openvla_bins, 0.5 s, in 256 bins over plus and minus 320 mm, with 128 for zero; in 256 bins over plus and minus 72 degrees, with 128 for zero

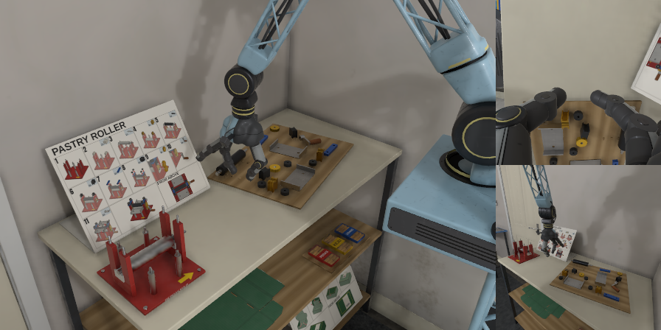R -18 15 1340, -3 84 54, -84 -31 44, 33, tips 0 -29 176, 30 125 157, 0 27 178, -30 124 158. Camera 1707, -1 -85 -52

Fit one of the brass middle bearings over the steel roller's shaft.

160 125 168 129 122 126 56 128 128 128 128 128 128 128 128 128 128 128 128
